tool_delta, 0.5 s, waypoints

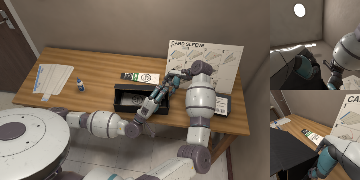R 162 996 731, -45 81 -36, -32 23 92, 47, tips 22 11 153, 21 104 155, 9 54 93. L 121 858 618, 63 -6 78, 0 100 8, 0, tips 27 -56 149, 31 -76 152, 7 -69 148. Base. Camera 1082, -2 81 59, 100 3 0

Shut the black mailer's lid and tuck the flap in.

R497502506498500499485t494508500i500500500m500500500 L500517497509500505500t502472484i499521491m500514492 B500500500
